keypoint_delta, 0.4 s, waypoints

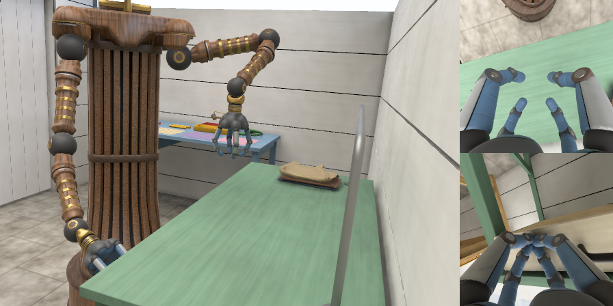R -266 648 997, 78 28 -55, 49 -83 27, 3, tips 0 -17 180, 6 -4 174, -6 5 174, -13 -8 177. L 32 345 1544, 0 100 0, -18 0 98, 70, tips 0 45 179, 45 0 179, 0 -45 179, -44 0 178. Base. Camera 1343, 2 22 98, 100 -7 0

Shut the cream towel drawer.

R473489507505507510502515508t500500498i508502504m499508503r497506501 L502501500501500495499500504t500500500i500500500m500500500r500500500 B501501502
